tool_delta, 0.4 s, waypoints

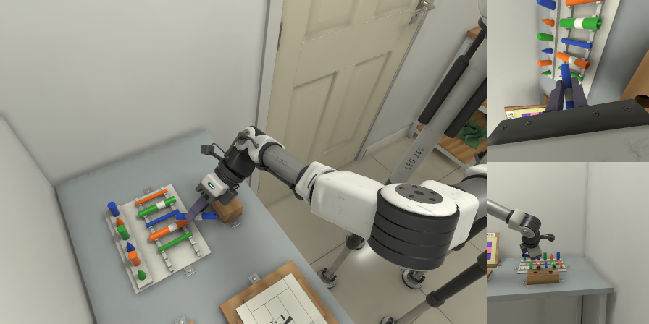R -88 655 389, -61 70 -38, 35 67 66, 17. Base. Camera 739, 3 76 65, 100 -5 0

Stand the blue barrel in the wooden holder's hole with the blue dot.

R521524461497500598493 B500500500
